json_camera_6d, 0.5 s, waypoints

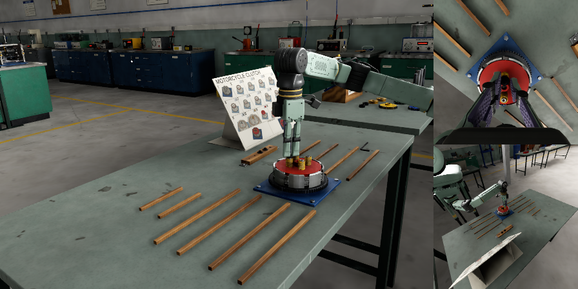R 206 12 1049, 4 95 31, -15 -30 94, 18. Base. Camera 468, -4 -95 -31
{"arm": {"position": [0.206, 0.012, 1.049], "rotation": [-0.988, 0.088, -0.130, -0.151, -0.304, 0.941], "gripper": 0.018}, "base": [0.000, 0.000, 0.000]}

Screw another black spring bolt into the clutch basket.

{"arm": {"position": [0.205, 0.013, 1.047], "rotation": [-0.238, 0.311, -0.920, -0.970, -0.038, 0.239], "gripper": 0.018}, "base": [0.000, 0.000, 0.000]}
